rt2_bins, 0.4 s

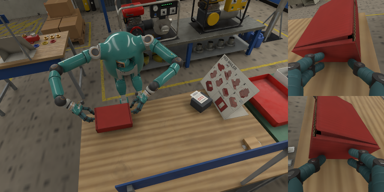R 562 -337 903, 25 67 -69, 97 -12 23, 45, tips 0 -30 144, 12 34 146, -12 32 147. L 567 -46 874, 22 -80 -56, -97 -12 -21, 48, tips 0 33 145, 12 -32 146, -12 -32 147. Base. Camera 1319 -78 1812, -67 12 -73, 25 96 -8

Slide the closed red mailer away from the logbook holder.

0 131 86 100 140 97 130 160 128 128 128 128 128 128 128 128 128 129 87 113 140 99 128 157 128 128 128 128 128 128 128 128 128 128 128 128
